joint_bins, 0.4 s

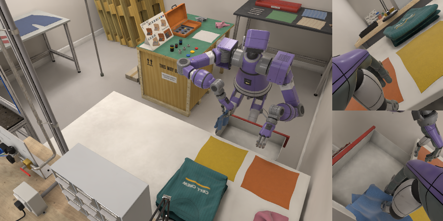R joints 110 43 -91 125 86 -60 -8, 366 -24 922, 0 -14 -99, 1 99 -14, 3, tips 15 40 122, 21 58 125, 4 57 124, -12 53 122. L joints 22 33 1 135 19 -73 23, 462 252 883, 26 0 -97, -97 0 -26, 35, tips 15 -22 125, 21 -72 126, 4 -72 126, -13 -73 122. Torso joints 413. Base. Camera 1612 352 2067, -62 -42 -67, -55 83 -2

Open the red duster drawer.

128 129 128 128 128 128 128 0 128 128 128 128 128 128 128 128 128 128 128 128 128 128 127 128 127 127 128 94 128 128 128 128 128 128 128 128 128 128 128 128 128 149 169 128
